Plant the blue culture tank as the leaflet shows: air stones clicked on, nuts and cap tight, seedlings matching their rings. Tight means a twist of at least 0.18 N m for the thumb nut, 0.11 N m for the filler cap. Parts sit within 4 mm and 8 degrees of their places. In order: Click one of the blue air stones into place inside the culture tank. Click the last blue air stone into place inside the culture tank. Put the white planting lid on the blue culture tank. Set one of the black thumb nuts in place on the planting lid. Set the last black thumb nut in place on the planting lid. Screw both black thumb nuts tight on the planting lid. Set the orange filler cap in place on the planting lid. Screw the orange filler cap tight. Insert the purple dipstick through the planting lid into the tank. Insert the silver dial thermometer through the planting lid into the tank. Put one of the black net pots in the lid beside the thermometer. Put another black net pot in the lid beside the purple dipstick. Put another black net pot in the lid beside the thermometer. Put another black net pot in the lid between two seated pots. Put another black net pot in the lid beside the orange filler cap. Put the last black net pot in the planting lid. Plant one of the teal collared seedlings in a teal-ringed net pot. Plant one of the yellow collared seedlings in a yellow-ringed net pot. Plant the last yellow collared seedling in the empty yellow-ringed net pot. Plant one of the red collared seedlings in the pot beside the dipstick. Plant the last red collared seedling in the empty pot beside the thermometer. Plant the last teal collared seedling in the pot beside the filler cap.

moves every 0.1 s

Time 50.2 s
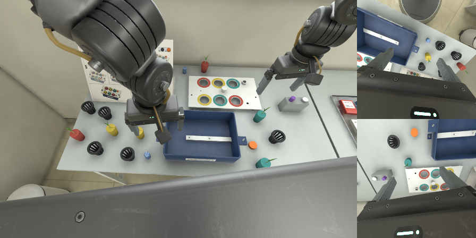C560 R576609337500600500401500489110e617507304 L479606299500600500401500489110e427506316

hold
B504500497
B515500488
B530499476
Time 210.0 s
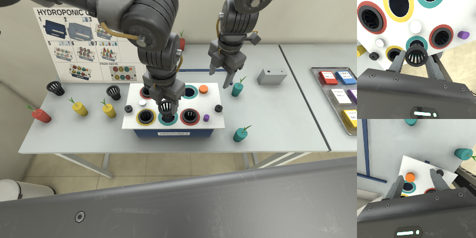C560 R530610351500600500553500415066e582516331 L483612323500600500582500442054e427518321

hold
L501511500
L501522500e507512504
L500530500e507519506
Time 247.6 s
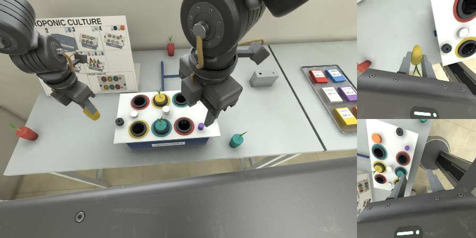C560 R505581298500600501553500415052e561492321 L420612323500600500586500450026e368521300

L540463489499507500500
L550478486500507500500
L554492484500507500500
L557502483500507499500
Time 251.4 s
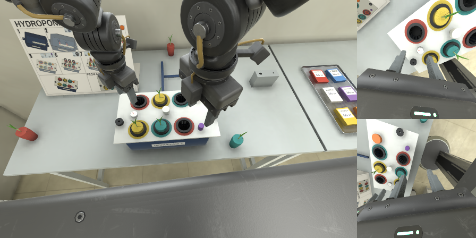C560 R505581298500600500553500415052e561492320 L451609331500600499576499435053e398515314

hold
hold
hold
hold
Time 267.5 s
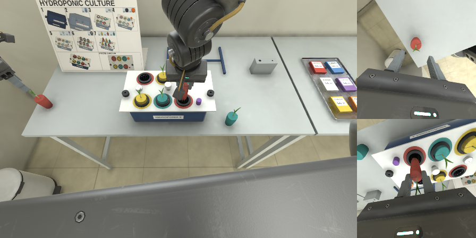C560 R498608342500596530400499501026e545502327 L348616351500600500576500435058e358529292

R500500500
hold
hold
hold
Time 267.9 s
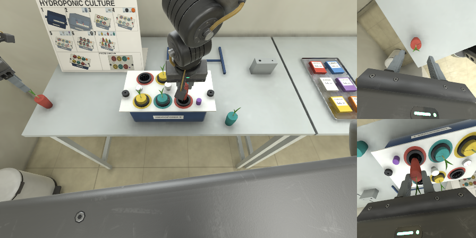C560 R498608342499596529400500498026e545502327 L348616351500600500576500435058e358529292

R499512500
R499525500500500499500e489517508
R499533501e486523510
R500532501e488522509
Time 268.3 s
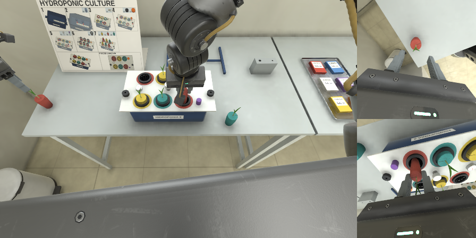C560 R498616342500596529400501498026e542508330 L348616351500600500576500435058e358529293

R500525500e494519508
R500518499500500501526
R500510499
R501504500
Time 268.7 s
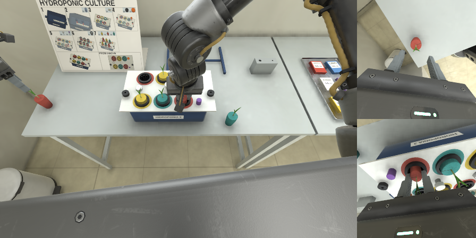C560 R498624342500596529400500499031e540514332 L348616351500600500576500435058e358529292

hold
R500500500
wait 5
R501500500
hold
hold
hold
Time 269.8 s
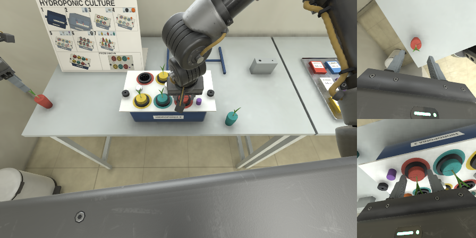C560 R498624342500596529400500498052e540514332 L348616351500600500576500435058e358529292

L500517501
L500535503e498525505
L500546503e497533505
L499543502501500500500e497531503
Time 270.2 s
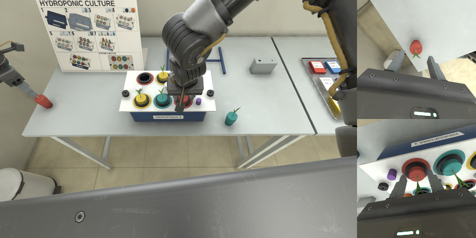C560 R498624342500596529400500498052e540514333 L348627352500600500576500435058e357537295

L499534501e498526502
L500523500e498519501
L501512500
hold
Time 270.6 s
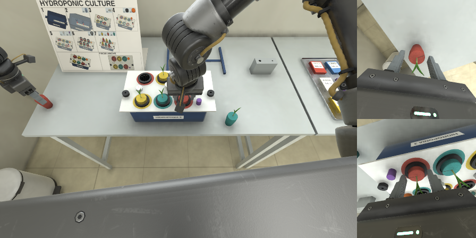C560 R498625342500596529400500499052e540515333 L348638352500600500576500435058e357545295

L501501500
L501500500500500500464
hold
L500500500
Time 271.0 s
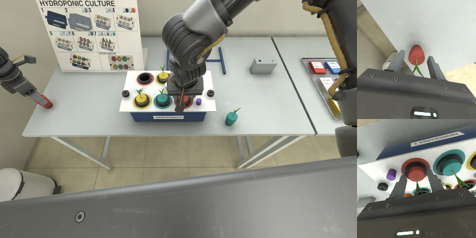C560 R498625342500596529400500498052e540515332 L348638352500600500576500435054e357545295

hold
hold
hold
hold
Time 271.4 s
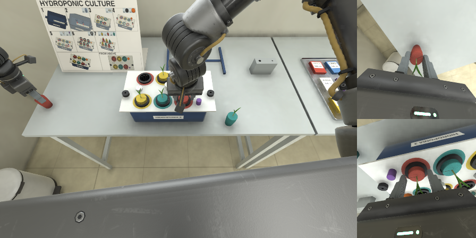C560 R498625342500596529400500498052e540515333 L348638352500600500576500435030e357545295

hold
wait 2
L500500499500500500493
L500500499500500500504
R500494500 L500495500
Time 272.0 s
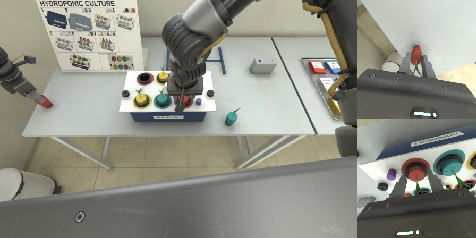C560 R498625342500596529400500498052e540515333 L348638352500600501576500435027e357545295

R500484500 L500484500
R502469499 L511475502
R504455498 L529470505500499500500
R511446497500500500506 L546473508
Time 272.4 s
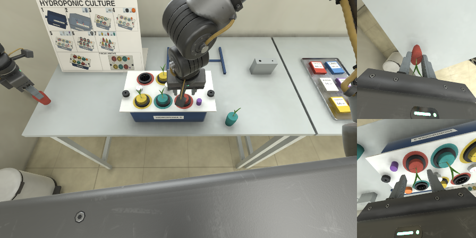C560 R499614342500596529400500498052e544506329 L353631353500600501576500436026e357540294

R521447495e531457477 L555477510500499500500
R533460492499505501500 L558482510
R543479489496515504500 L558485510499499499500
R548498488494527507500 L559486511499498499500e524484519
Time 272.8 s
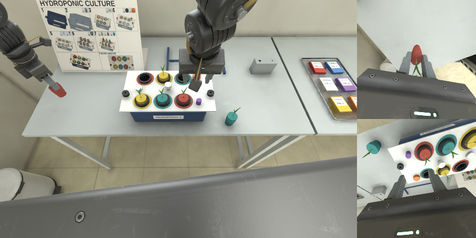C560 R510598339500596528400498506058e558493322 L374623357500600501577500437026e362536299

R548511488492537508500 L560487511e527483520
R545519488490543508500 L559487511500499500500e528487520
R543522487490546508500 L559488510500499500500e531487520
R541523487490546507500e546528505 L558488510e535484520
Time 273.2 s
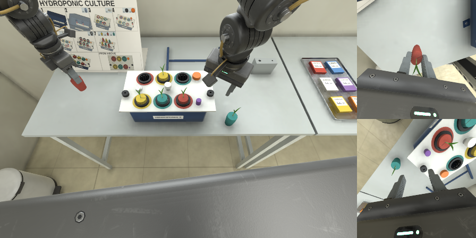C560 R527604334500599516419491558058e576498323 L397618360500600500579500438026e373530307

R541524487490546505500e547533505 L559488510500499500500e538486520
R539525488491544503500e545538504 L559488511500498500500
R534526490492542502500e539538503 L560488511
R524521492494532501500 L559490511500499499500e545489517
